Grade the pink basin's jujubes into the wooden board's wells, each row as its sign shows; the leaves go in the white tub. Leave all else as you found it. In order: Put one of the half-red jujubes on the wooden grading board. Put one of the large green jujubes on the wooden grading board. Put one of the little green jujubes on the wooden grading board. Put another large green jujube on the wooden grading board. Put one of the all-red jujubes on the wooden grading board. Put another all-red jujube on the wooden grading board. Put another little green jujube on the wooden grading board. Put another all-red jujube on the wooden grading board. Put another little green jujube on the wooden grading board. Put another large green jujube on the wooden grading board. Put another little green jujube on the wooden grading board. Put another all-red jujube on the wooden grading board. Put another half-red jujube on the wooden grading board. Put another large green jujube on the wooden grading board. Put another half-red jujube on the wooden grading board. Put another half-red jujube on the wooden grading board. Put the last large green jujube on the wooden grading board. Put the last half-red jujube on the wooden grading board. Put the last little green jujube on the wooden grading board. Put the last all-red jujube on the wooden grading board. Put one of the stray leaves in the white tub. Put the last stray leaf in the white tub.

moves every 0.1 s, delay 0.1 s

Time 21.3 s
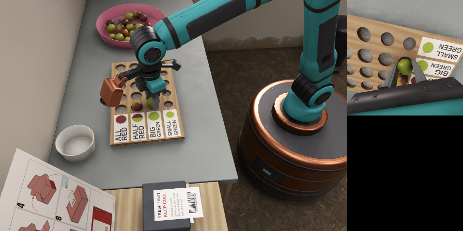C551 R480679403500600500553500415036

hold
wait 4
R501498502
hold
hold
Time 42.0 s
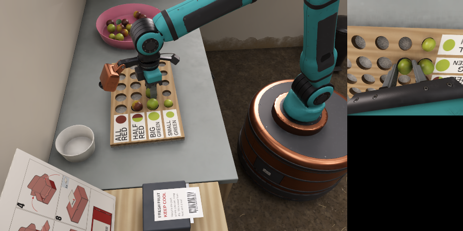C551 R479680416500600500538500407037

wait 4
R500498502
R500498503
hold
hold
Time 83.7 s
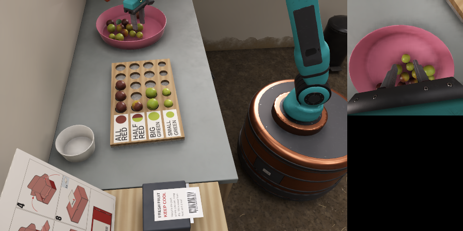C551 R461671510501600500450500413042

hold
R501498498
hold
R501498498
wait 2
R501507498500500500497
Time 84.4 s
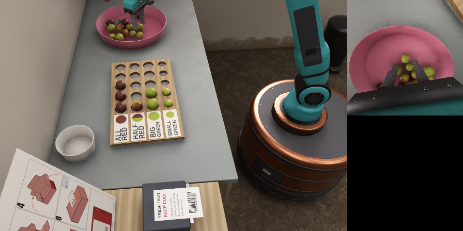C551 R461671509501600500450500413042

R501516498
R501524498500500500497
R501526499500500500497
R501522499
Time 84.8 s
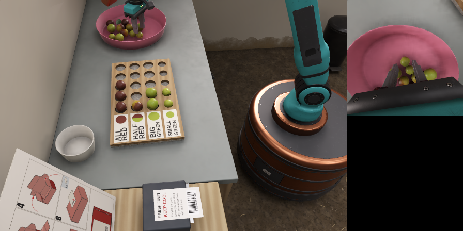C551 R461678509501600500450500413036

R501515499
R501508499
hold
hold
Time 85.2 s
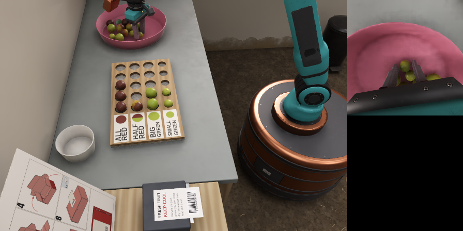C551 R461682509501600500450500413036

hold
R501498500500500501497
hold
R501498499500500500497
R501499499500500500497
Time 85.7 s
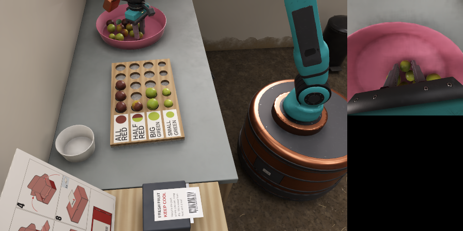C551 R461682509500600500450500413032

hold
R501498500500500500497
hold
R501498499500500500497
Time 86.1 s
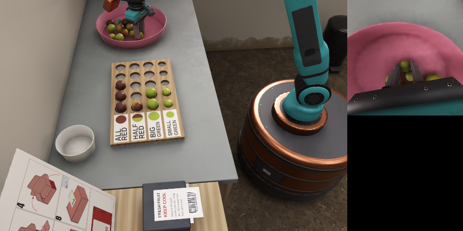C551 R461682509501600500450500413028

hold
R501499499501500500497
hold
hold
hold
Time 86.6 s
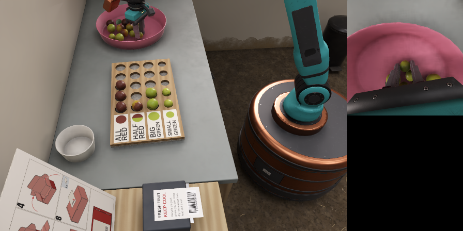C551 R461682509501600501450501413027

R500488500
R501477498
R503462491
R508455481
